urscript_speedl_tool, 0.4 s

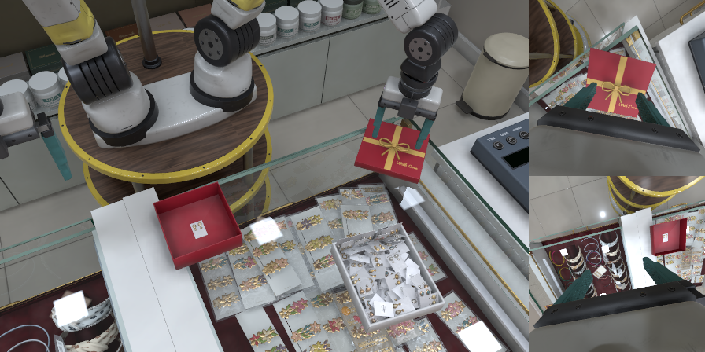R -351 571 422, 0 100 0, 91 0 42, 110. L 302 805 728, -1 100 0, 93 1 -36, 86. Camera 861, 0 79 61, 100 0 0

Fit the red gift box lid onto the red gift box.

speedl(in_tool([0.000, 0.000, 0.000, 0.00, 0.00, 0.00]), a=5) # right
rq_move(0) # right
speedl(in_tool([0.003, 0.004, 0.010, 0.00, 0.00, 0.00]), a=5) # left
rq_move(57) # left
